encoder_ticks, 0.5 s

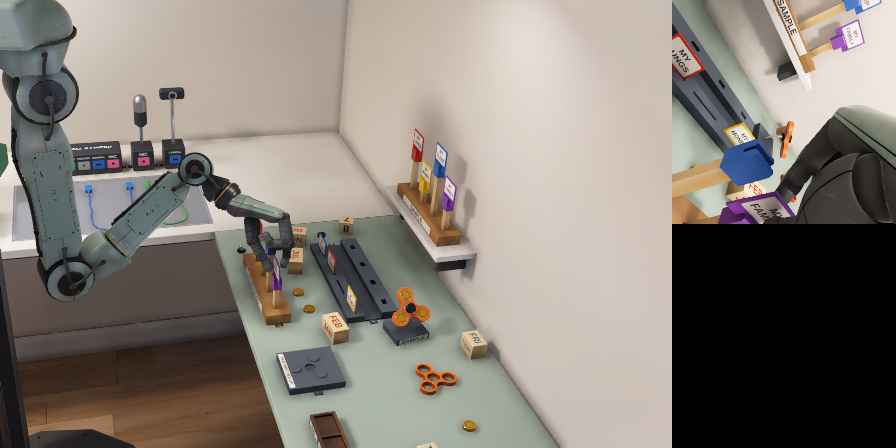R joints -22 -4 133 -37 -84 -1, 526 23 922, 21 -48 -85, 98 5 21, 3, tips 20 40 149, 21 73 150, 8 52 90, -14 48 79. Torso joints 612. Base. Camera 388 -1562 1945, 14 85 -50, 99 -13 6
1803,2001,3561,1624,1087,2041,3,20,40,149,21,73,150,8,52,90,-14,48,79,612,0,0,2048

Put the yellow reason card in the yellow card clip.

1774,2055,3583,1608,1014,2013,6,20,38,149,21,75,150,8,52,90,-14,48,79,612,0,0,2048
